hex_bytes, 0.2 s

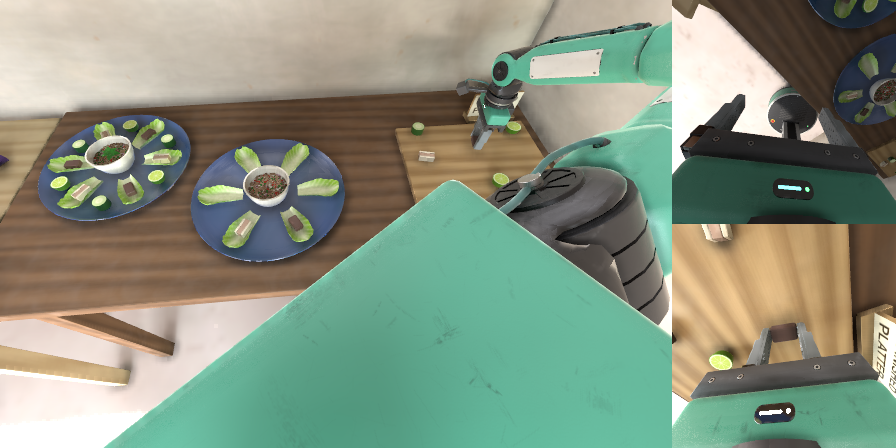R 396 587 646, 0 100 1, 8 -1 100, 38. L -513 293 224, 0 100 0, 76 0 64, 110. Head -40 58. Camera 643, 0 85 53, 100 0 0

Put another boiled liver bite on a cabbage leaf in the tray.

80A801778800800800AAE7FC7FB7FF800800800000800800
